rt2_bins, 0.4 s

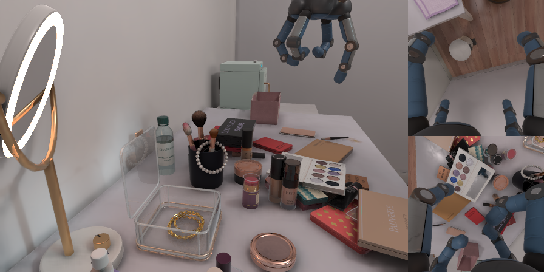R 527 -649 289, 4 -2 -100, 68 -73 4, 85, tips 0 -71 185, 34 0 132, 0 34 158, -34 0 132. L 569 367 398, 4 -3 -100, -99 -13 -4, 195, tips 0 110 179, 110 0 179, 0 -110 179, -110 0 179. Camera 799 -27 355, -4 -94 -34, -100 5 -1

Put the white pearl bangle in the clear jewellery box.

0 159 150 113 98 120 159 142 128 132 127 128 128 128 128 131 131 128 128 128 128 128 128 128 128 128 0 128 128 128 128 128 128 128 128 128 128 128 128
